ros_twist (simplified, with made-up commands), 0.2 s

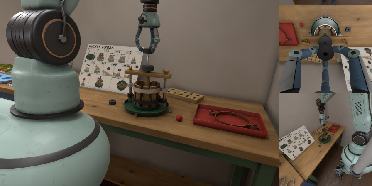R 459 -69 286, 0 1 -100, 48 88 1, 40, tips 0 -28 146, 24 15 146, -24 13 146. Base. Camera -321 -384 366, 86 39 -32, 42 -91 2

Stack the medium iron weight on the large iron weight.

twist: {linear: {x: 0.007, y: -0.002, z: -0.041}, angular: {x: 0.00, y: 0.00, z: 0.00}}
gripper: {position: 0.025}
thumb: {thumb_x: 0.000, thumb_y: 0.000, thumb_z: 0.000}
index: {index_x: 0.000, index_y: 0.000, index_z: 0.000}
middle: {middle_x: 0.000, middle_y: 0.000, middle_z: 0.000}
cmd_vel: {linear: {x: 0.000, y: 0.000}, angular: {z: 0.00}}
